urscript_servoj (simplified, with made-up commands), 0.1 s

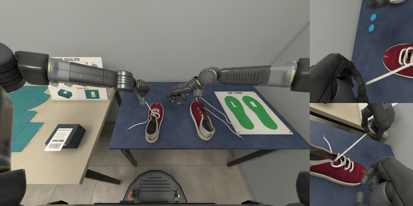R joints 116 42 -127 103 121 -31 -21, 472 -114 168, -8 4 -100, 47 88 0, 6, tips 17 32 106, 18 62 108, 6 44 74, -10 40 66, -21 39 60. L joints 113 29 -123 106 57 -41 43, 533 77 166, 25 22 -94, -68 74 0, 0, tips 17 -39 107, 19 -52 109, 7 -44 67, -10 -41 60, -22 -41 55. Torso joints 275. Base. Head 0 46. Camera 100 -1 602, 66 0 -76, 0 -100 0
right: servoj([2.0165, 0.7324, -2.2121, 1.7924, 2.1148, -0.5469, -0.3587])
right: rq_move(240)
right: set_thumb([0.017, 0.032, 0.106])
right: set_index([0.018, 0.062, 0.108])
right: set_middle([0.006, 0.044, 0.074])
right: set_ring([-0.010, 0.040, 0.066])
right: set_little([-0.021, 0.039, 0.060])
left: servoj([1.9771, 0.5092, -2.1501, 1.8474, 0.9987, -0.7225, 0.7560])
left: rq_move(255)
left: set_thumb([0.017, -0.039, 0.107])
left: set_index([0.019, -0.052, 0.109])
left: set_middle([0.007, -0.044, 0.067])
left: set_ring([-0.010, -0.041, 0.060])
left: set_little([-0.022, -0.041, 0.055])
set_torso([0.275])
set_base([0.000, 0.000, 0.0000])
set_head([-0.0006, 0.8000])

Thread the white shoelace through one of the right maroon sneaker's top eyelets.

right: rq_move(239)
left: servoj([1.9780, 0.5106, -2.1518, 1.8459, 1.0048, -0.7145, 0.7431])
left: set_thumb([0.018, -0.042, 0.105])
left: set_index([0.020, -0.048, 0.106])
left: set_little([-0.021, -0.040, 0.054])
set_base([0.000, 0.000, 0.0002])
